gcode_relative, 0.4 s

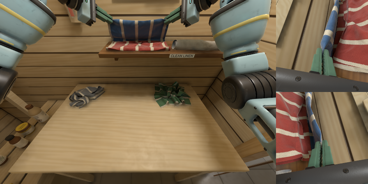R 740 -135 1227, 62 63 -47, 61 -1 80, 4. L 741 129 1229, 62 -63 -47, -60 1 -80, 4. Base. Head 0 42. Camera 215 0 1264, 74 0 -67, 0 -100 0

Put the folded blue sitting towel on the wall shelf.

T1 G91 G1 X-31.0 Y-0.9 Z-21.0 A-0.1 B-1.1 C-0.4 S0.0
T2 G91 G1 X-31.9 Y0.0 Z-21.7 A-0.2 B-1.0 C0.4 S0.0
